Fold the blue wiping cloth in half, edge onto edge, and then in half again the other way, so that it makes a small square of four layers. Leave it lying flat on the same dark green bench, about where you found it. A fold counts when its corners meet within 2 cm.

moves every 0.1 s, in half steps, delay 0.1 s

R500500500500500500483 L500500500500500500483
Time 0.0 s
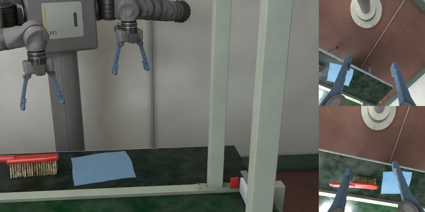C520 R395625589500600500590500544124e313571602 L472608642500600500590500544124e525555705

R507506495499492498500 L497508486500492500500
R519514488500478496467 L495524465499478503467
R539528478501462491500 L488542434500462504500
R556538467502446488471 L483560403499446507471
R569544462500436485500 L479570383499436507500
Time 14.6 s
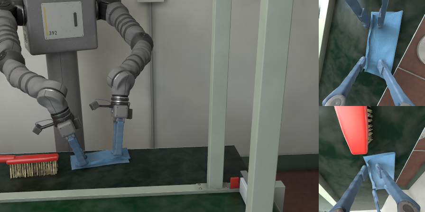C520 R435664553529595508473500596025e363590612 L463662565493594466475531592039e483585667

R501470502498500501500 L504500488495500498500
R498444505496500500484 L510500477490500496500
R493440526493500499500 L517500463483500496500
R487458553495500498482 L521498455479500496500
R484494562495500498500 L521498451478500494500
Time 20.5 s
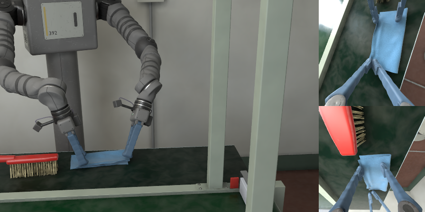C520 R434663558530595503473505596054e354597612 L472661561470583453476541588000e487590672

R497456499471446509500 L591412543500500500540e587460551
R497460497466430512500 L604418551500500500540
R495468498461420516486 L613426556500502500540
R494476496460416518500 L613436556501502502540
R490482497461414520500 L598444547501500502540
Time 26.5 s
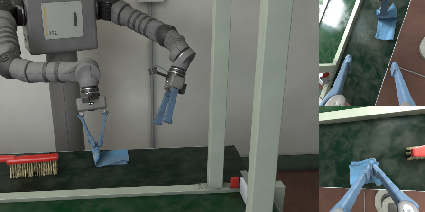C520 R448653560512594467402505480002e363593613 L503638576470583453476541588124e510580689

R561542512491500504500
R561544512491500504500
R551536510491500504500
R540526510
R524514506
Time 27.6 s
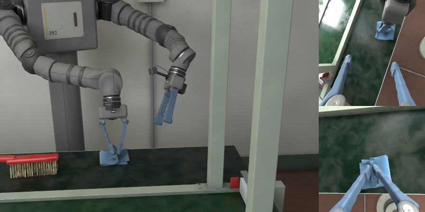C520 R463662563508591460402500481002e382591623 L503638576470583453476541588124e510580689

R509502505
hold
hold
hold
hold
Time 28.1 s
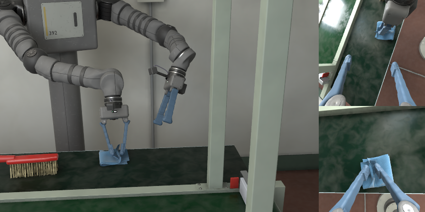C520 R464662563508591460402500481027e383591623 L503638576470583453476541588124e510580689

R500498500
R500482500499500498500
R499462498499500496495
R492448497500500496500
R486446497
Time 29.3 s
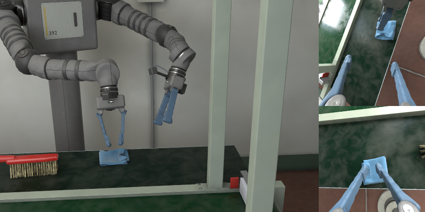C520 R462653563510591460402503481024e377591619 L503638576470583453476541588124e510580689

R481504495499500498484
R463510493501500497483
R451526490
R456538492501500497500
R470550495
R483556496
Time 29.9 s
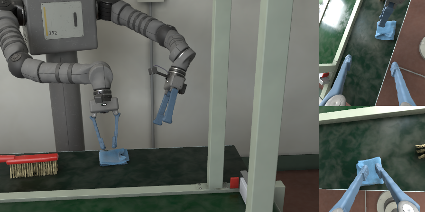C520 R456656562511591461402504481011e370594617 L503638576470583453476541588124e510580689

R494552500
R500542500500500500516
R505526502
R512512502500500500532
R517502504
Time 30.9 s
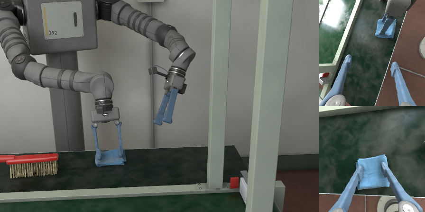C520 R458664562512591460402504481060e373596620 L503638576470583453476541588124e510580689

R519504503
hold
L500500500
hold
hold
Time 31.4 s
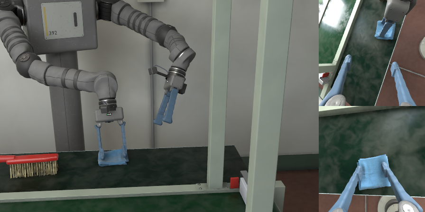C520 R460664563511591460402503481060e377595621 L503638576470583453476541588124e510580689

hold
R501500502
R501484504504500499500
R499466509506500500492
R496458521515500505500
R490464534521500509494e504476490
R487484542526500511500
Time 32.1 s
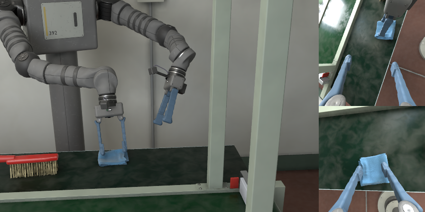C520 R460660565510593464402504481059e376594620 L503638576470583453476541588124e510580689

R489504541526500511500
R491524532521500509500
R495538519514500507500
R497538510
R499534503
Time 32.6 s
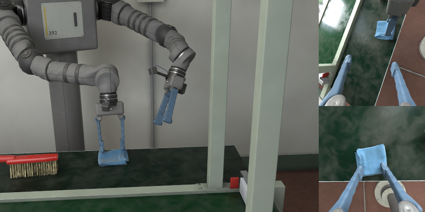C520 R458662571504597478402500481054e380591621 L503638576470583453476541588124e510580689

R498522501
hold
hold
hold
R497482503
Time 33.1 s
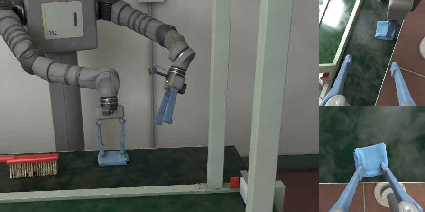C520 R458665571504598478402500481054e381592622 L503638576470583453476541588124e510580689

R495456509500500500540
R488422524500500500540
R480398542500500500540
R469392562500500500540
R463396573501500502540
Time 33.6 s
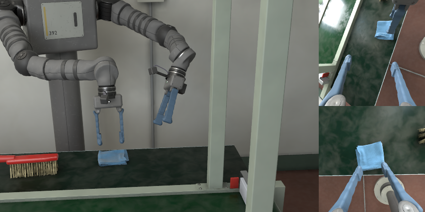C520 R456653575505597478402500481072e376592619 L503638576470583453476541588124e510580689

R465412568501500502538
R472432554
R484458535
hold
R497492508
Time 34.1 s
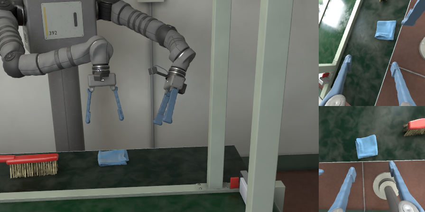C520 R451639586505597478402500481117e367592614 L503638576470583453476541588124e510580689

hold
hold
hold
hold
hold
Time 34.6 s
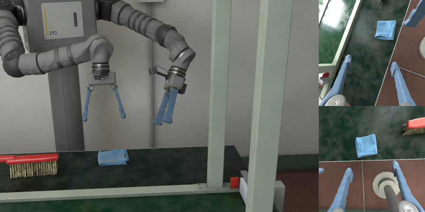C520 R450638587504598478402500481124e367592614 L503638576470583453476541588124e510580689

hold
hold
hold
hold
hold
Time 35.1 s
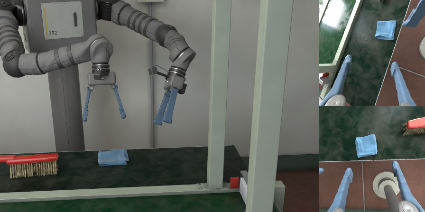C520 R450638587504598478402500481124e367592614 L503638576470583453476541588124e510580689

done
